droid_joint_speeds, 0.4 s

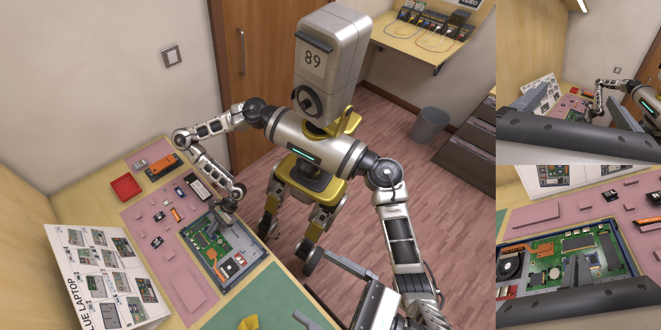R joints 59 49 -114 125 -5 -84 -65, 385 -206 33, 73 -15 -67, -20 -98 0, 4. L joints 62 40 -8 85 -54 89 -38, 452 205 531, 5 -100 -7, -100 -4 -4, 110. Torso joints 459. Base. Camera 596 182 1020, -46 -38 -80, -61 79 -3

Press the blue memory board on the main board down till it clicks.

[-0.02, -0.01, -0.01, -0.03, -0.02, 0.02, 0.02, 0.94, 0.01, 0.00, 0.00, -0.01, 0.00, 0.00, 0.00, 0.00, -0.001, 0.000, 0.000, 0.000]
